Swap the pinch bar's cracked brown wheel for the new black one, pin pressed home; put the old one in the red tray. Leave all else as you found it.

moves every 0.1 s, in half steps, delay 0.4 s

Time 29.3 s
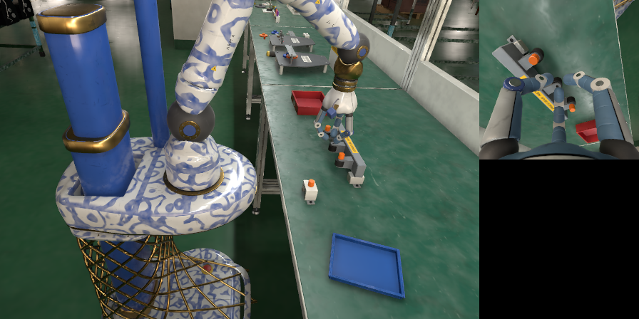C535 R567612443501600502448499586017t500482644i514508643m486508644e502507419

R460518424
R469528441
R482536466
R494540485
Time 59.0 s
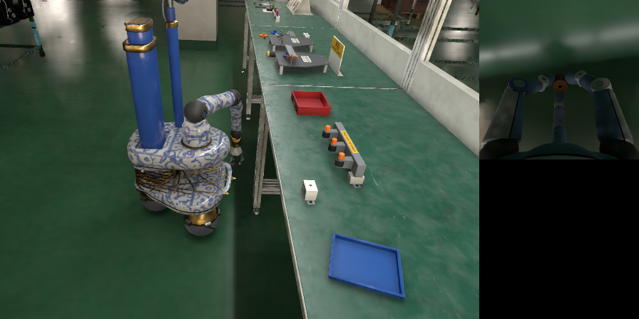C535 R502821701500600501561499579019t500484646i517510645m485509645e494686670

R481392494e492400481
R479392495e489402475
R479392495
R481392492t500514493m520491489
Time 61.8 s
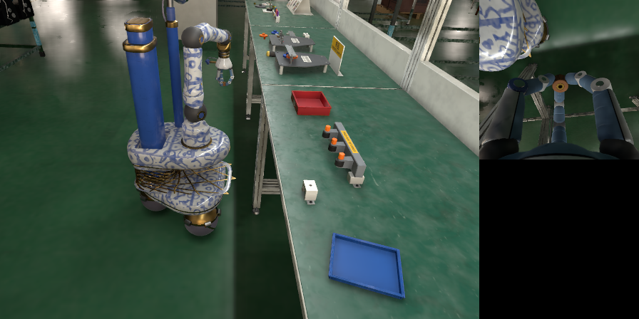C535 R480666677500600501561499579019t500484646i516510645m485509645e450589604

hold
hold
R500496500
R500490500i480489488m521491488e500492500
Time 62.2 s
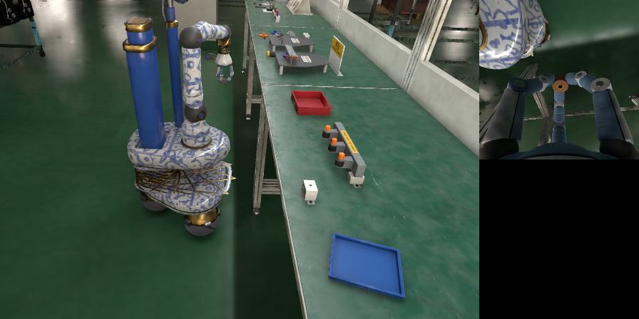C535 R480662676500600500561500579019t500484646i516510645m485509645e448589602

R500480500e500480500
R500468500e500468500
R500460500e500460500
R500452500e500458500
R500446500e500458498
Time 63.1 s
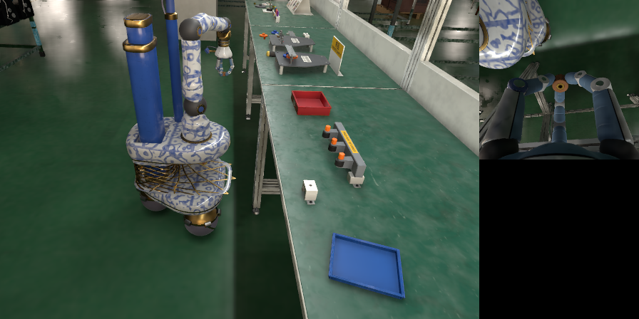C535 R480651676500600500561500579019t500484646i517510645m485510645e448581602

R502458500e500458500
R502460498e500458500
R500458500e500458500
R498456500e500458500
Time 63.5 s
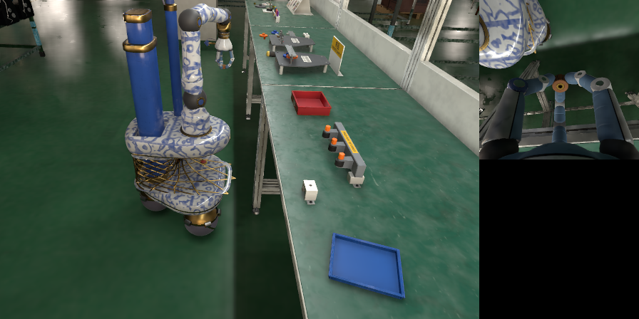C535 R480643676500600500561500579019t500484646i517509645m485510645e448572602

R500456500e500458500
R500460500e500458500
R500460500e500458500
R500458500e500458500
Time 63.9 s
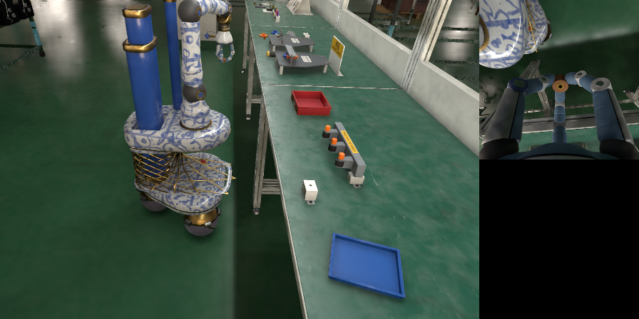C535 R480632676500600500561500579019t500484646i517510645m485510645e448563602

R500458500e500458500
R500456500e500458500
R500460498e500458500
R500458500e500458500
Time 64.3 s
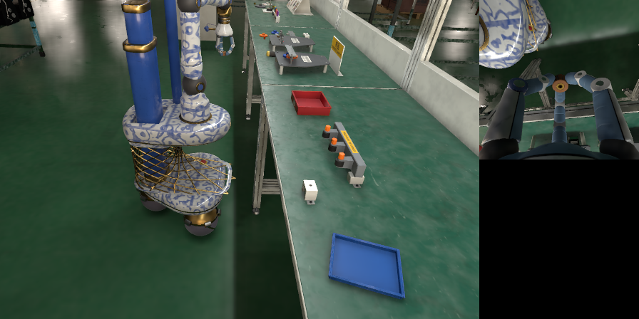C535 R480624676500600500561500579019t500484646i517510645m485510645e448554602

R500460500e500460500
R500468500e500460500
R500478500e500466500
Re500482500
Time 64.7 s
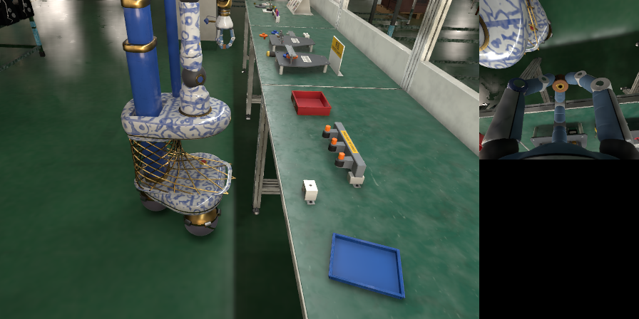C535 R480615676500600500561500579019t500484646i517510645m485510645e448545602

Ri478492488m519489488
R500498500
hold
hold
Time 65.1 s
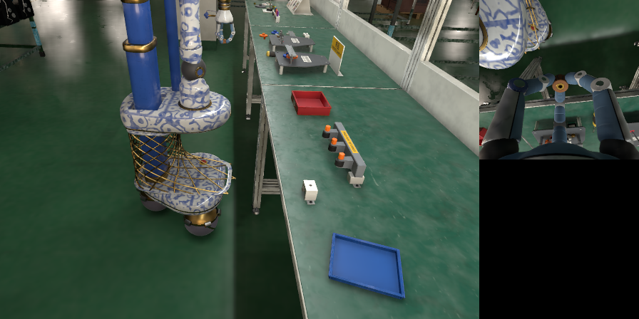C535 R480608676500600500561500579019t500484646i517510645m485510645e448536603

R509498491
R520498479i480490488m520490488
R538496461500498500500
R556496445500496500500
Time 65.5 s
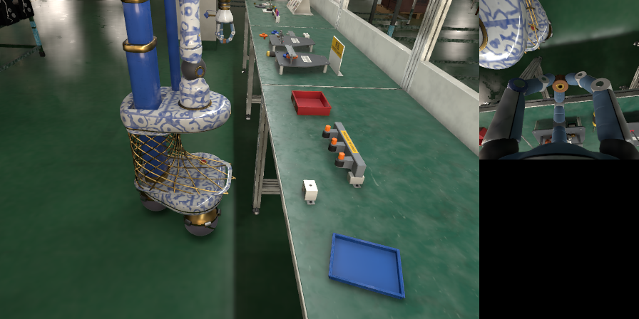C535 R480608676500600500561500579019t500484646i516511645m485509645e448536603

R568494431500496500500
R573494424500496500500
R577496420498496498500
R576496418498496498500t500513494i480489488m521492488
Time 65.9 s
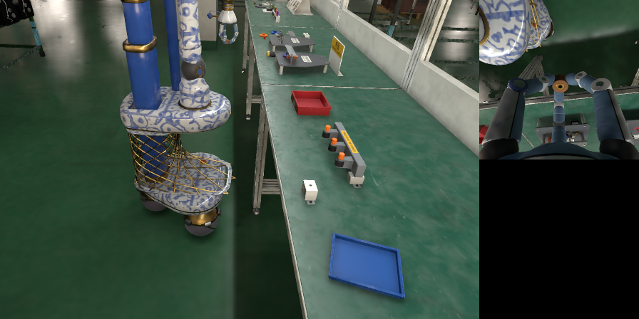C535 R486608670500600500560500580019t500484645i516511645m484509645e447536601

R574498414498496498500
R572498413498496498500
R570498411498496498500
R568500411
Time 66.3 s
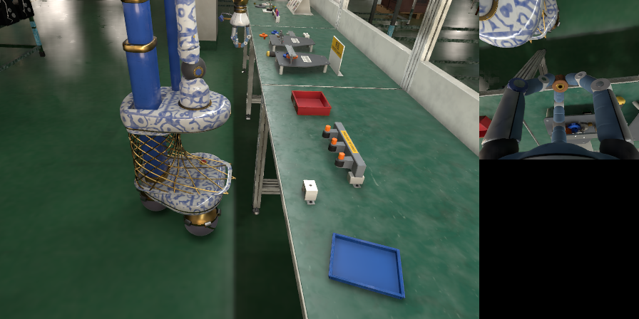C535 R501607654500600501558500582019t500484645i516511645m485509645e444536598

R565502407498496500500
R563504406498494500500
R561504406
R561504406498496498500
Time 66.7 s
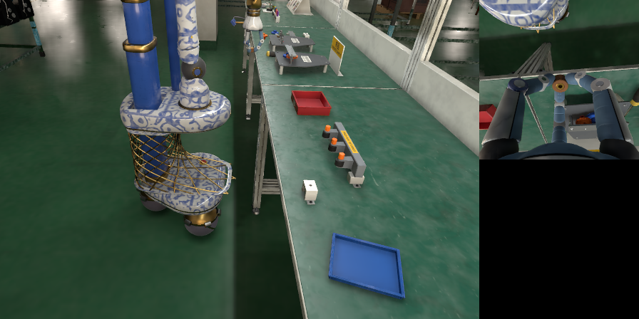C535 R516607635500600501555500583020t500484646i516510645m485510645e445536597

R563506406498496498500
R563508406498496498500
R563508408498496498500
R563510408
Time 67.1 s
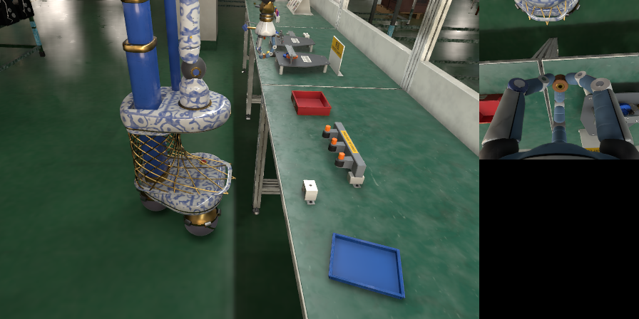C535 R529608615499600501553500585020t500484646i516510645m485510645e450536598

R563512408498496498500
R563514408
R563514410500496498500
R566516411500494498500
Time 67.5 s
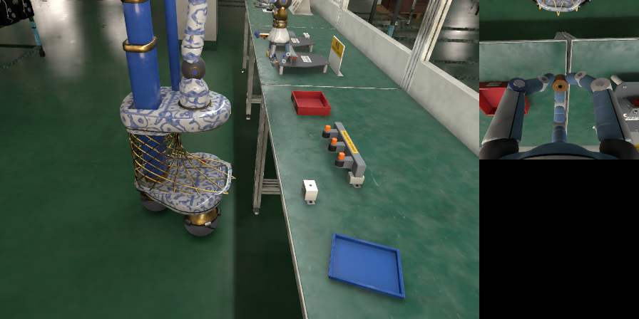C535 R542609595499600501550500587020t500484646i516510645m485510645e461536599

R566518411
R564518412498496498500e584540480
R557518422e574540479
R550520435498498498500
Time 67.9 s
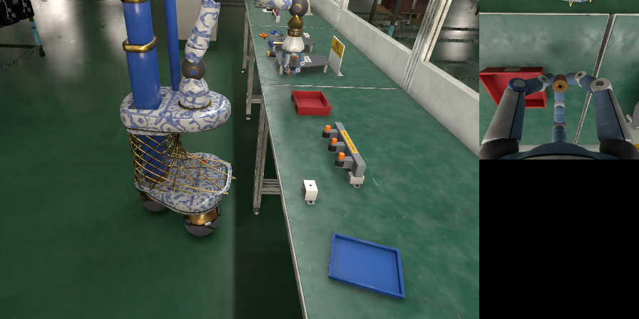C535 R555612575500600501547499588020t500484646i516510645m485510645e476540598

R538526451
R524530467500498500500
R512524484
R503516496
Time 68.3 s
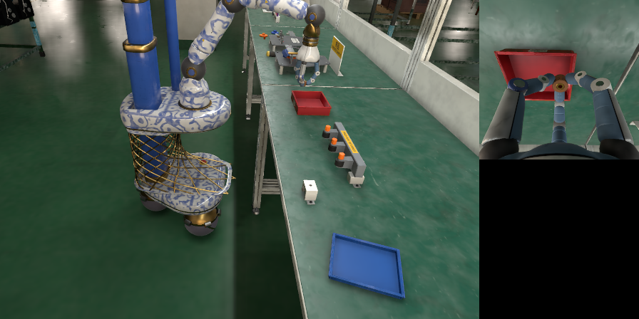C535 R567616557500600501545500589020t500484646i516510645m485510645e493548593

R500508502
R500504500
hold
hold
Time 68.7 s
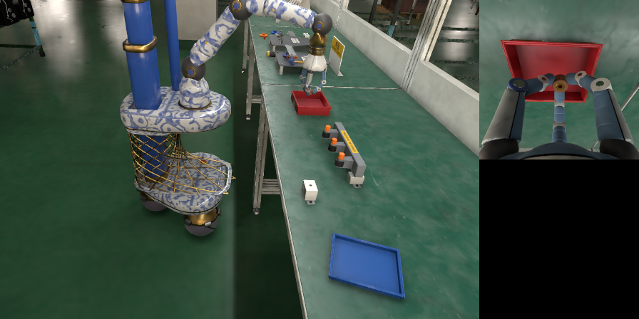C535 R572621551499600501544500590020t500484646i516510645m485510645e501553588

hold
R498508502
R494516503
R492526503
R494532503
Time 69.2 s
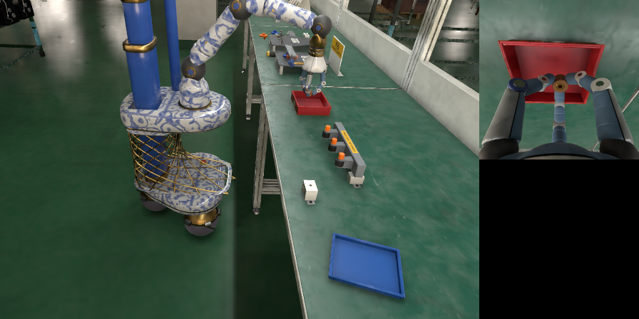C535 R572622551500600500544500590020t500484646i516510645m485510645e501553588

R496534502
R498530502
R500522500498500498500
R500512500t500510496i484491492m516493492
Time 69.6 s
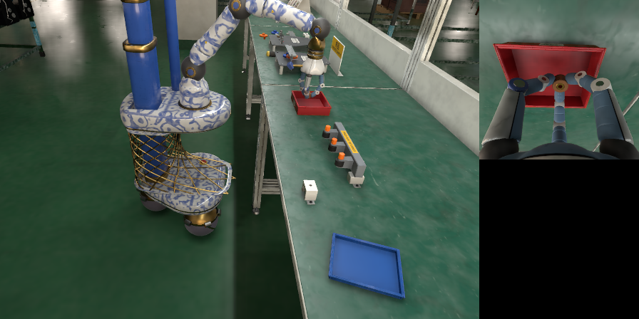C535 R571625551500600500544500590020t500484646i516510645m485510645e500553589

R498506500500500500500t500503499i494497498m506498498
Rt500499500i500501500m499500500
R500502500i501501500m499501500
Rt500498500i501501500m499501500
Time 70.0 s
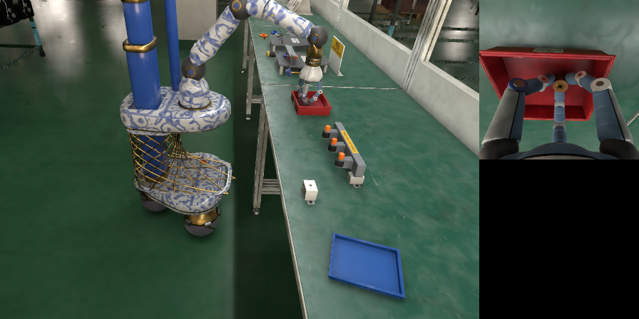C535 R571632552500600500544500590020t500484646i516510645m485510645e501553589

Rt500498500i501501500m499501500
Rt500497500i502502500m498501500
Rt500497500
Rt500497500i502502500m497501500
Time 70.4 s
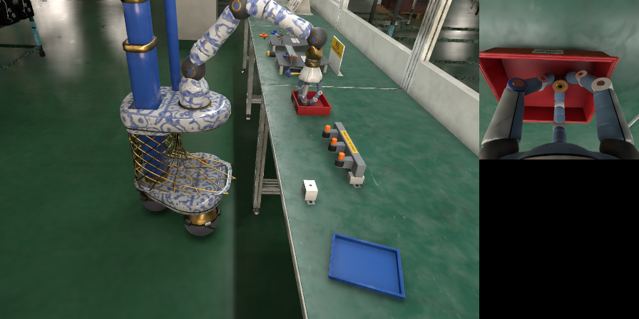C535 R570633552500600500544500590023t500482646i518511646m483511646e501553589

R500498500t500497500m497501500
R500494500i502501500
R500480500t500498500m499501500
R500462500i500499500
R500438500t500499501i500499501m499500501
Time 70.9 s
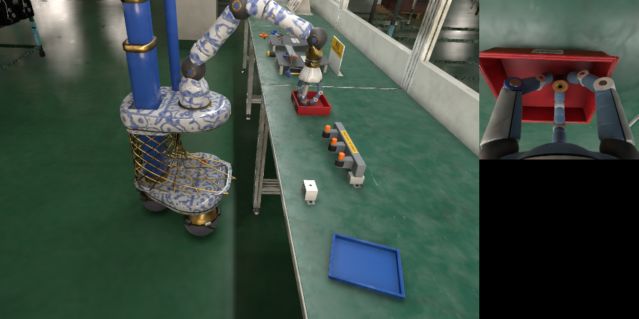C535 R571633552500600500544500590028t500479646i520512645m481511646e501553589

R496420500t500494501i504501501m495502501
R486416504t500491501i507504501m492504501
R479426509t500492500
R477438509
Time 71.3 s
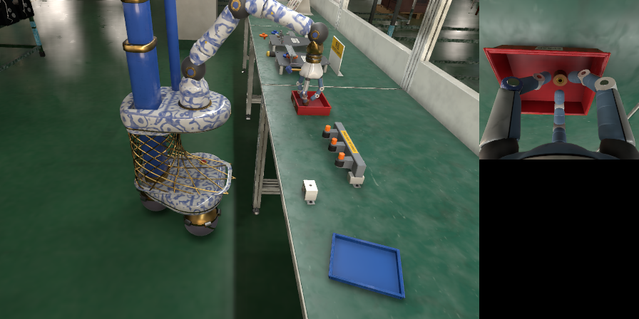C535 R570627552500600500544500590032t500477646i521513646m480512646e500553589

R481454508
R487470506
R492482503
hold
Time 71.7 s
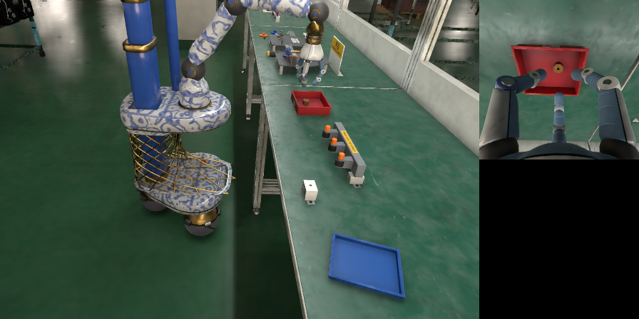C535 R568612553500600500544500590046t500469647i527515647m473515647e496550589

R500498500
hold
hold
hold
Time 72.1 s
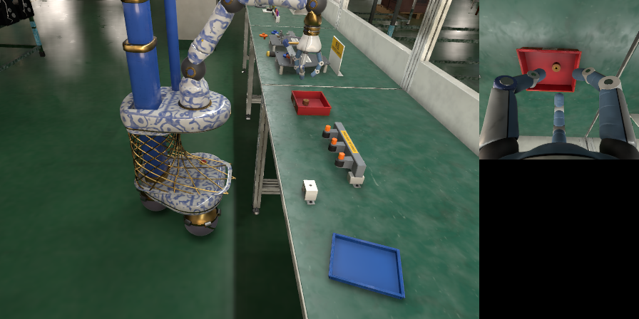C535 R565604554500600500544500590049t500467646i528516647m472516647e493548590

hold
hold
hold
hold
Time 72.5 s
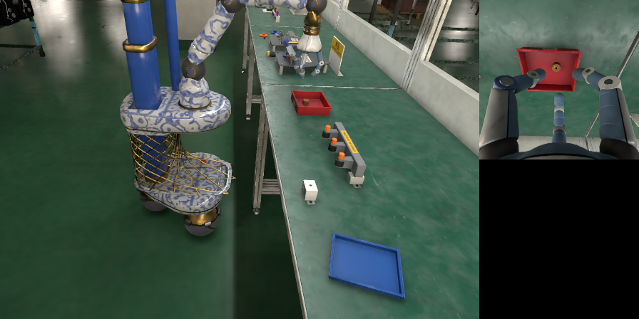C535 R565604554500600500544500590049t500467646i528516647m472516647e493548590

hold
hold
hold
hold
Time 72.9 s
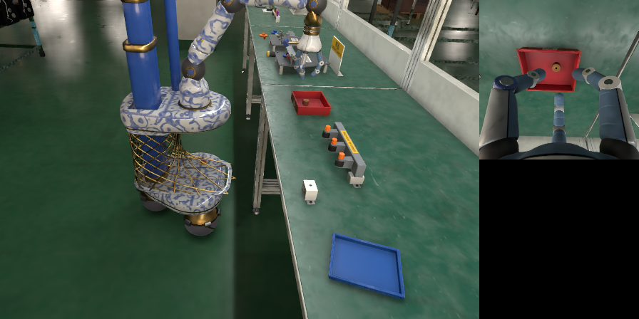C535 R565604554500600500544500590049t500467646i528516647m472516647e493548590

done
